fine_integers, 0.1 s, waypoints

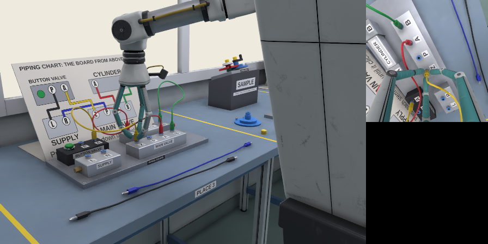R 695 -240 874, 1 0 -100, -58 82 0, 18, tips 0 -15 199, 11 9 199, -16 5 199. Base. Camera -70 268 1187, 71 -64 -29, -67 -75 1
69492,-23966,87396,-9512,29874,-5,1778,0,-1507,19877,1068,942,19886,-1571,524,19942,0,0,0

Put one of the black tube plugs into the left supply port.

69442,-23915,87481,-93,31374,-1,1765,0,-1559,19955,1268,842,19886,-1407,803,19987,-11,-56,-1
